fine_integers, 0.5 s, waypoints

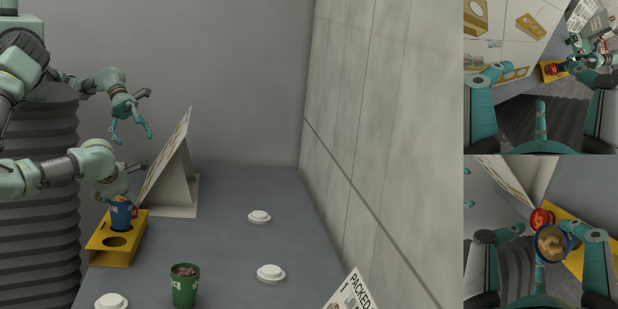R 272 -262 141, 42 65 -64, -35 -53 -77, 64, tips 0 -36 146, 38 20 147, -36 19 147. L 385 23 229, 13 -81 -57, -4 -58 81, 98, tips 0 57 147, 49 -28 147, -49 -28 147. Base. Camera -73 -1619 683, 42 86 -29, 91 -42 6
27219,-26224,14079,-21838,6445,-2988,6387,0,-3617,14581,3757,1970,14663,-3646,1921,14656,38516,2253,22865,21869,231,1645,9799,0,5737,14710,4948,-2847,14698,-4892,-2835,14699,0,0,0

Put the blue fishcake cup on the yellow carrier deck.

27244,-26165,10136,-21969,6482,-2970,4943,0,-3610,14596,3129,1823,14596,-2950,1698,14550,38517,2259,22864,21866,236,1636,9846,0,5710,14718,4974,-2873,14697,-4930,-2846,14697,17,11,2
